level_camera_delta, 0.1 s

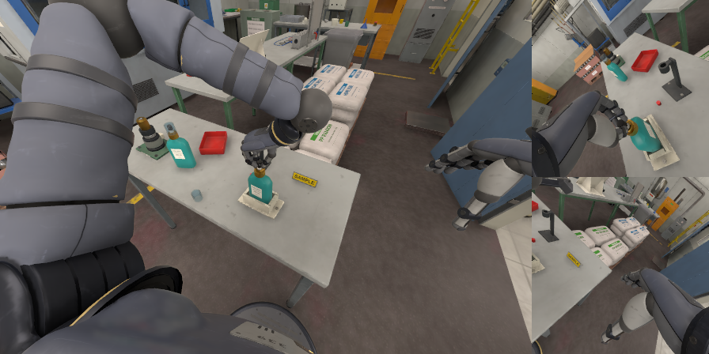R 308 241 185, -7 100 7, 24 -5 97, 96, tips 15 -12 123, 21 106 124, 4 106 125, -13 107 122, -28 104 102. L -16 341 363, -5 100 3, 87 6 -49, 5, tips 14 -37 123, 23 -57 125, 3 -56 124, -10 -43 56, -22 -42 51. Camera 1397, 0 74 67, 100 0 0

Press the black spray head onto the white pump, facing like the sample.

R499500502500500500500 L498509500499519500495t503474488i498512495m502514493r500500500l500500500
